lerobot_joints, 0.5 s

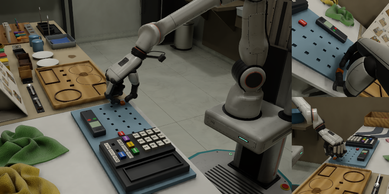R joints 35 0 121 24 31 -56, 533 -245 24, 1 0 -100, 98 -22 1, 7, tips 24 46 155, 26 87 157, 9 62 105, -14 57 94, -31 55 85. Torso joints 324. Camera 1193 679 655, -57 -67 -47, -77 64 2
{"j1.pos": 35.3, "j2.pos": 0.5, "j3.pos": 121.4, "j4.pos": 24.4, "j5.pos": 30.9, "j6.pos": -55.6, "grip.pos": 5, "thumb_x.pos": 24.3, "thumb_y.pos": 46.2, "thumb_z.pos": 155.2, "index_x.pos": 25.5, "index_y.pos": 86.6, "index_z.pos": 156.8, "middle_x.pos": 9.0, "middle_y.pos": 61.7, "middle_z.pos": 105.2, "ring_x.pos": -14.3, "ring_y.pos": 56.9, "ring_z.pos": 93.9, "little_x.pos": -30.6, "little_y.pos": 55.2, "little_z.pos": 84.5, "t1.pos": 324.3}

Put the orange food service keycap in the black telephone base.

{"j1.pos": 35.3, "j2.pos": 0.7, "j3.pos": 121.7, "j4.pos": 25.2, "j5.pos": 30.3, "j6.pos": -56.1, "grip.pos": 2, "thumb_x.pos": 24.3, "thumb_y.pos": 50.7, "thumb_z.pos": 155.2, "index_x.pos": 25.5, "index_y.pos": 82.6, "index_z.pos": 156.8, "middle_x.pos": 9.0, "middle_y.pos": 62.0, "middle_z.pos": 105.1, "ring_x.pos": -14.3, "ring_y.pos": 57.1, "ring_z.pos": 93.5, "little_x.pos": -29.9, "little_y.pos": 55.3, "little_z.pos": 84.4, "t1.pos": 324.3}
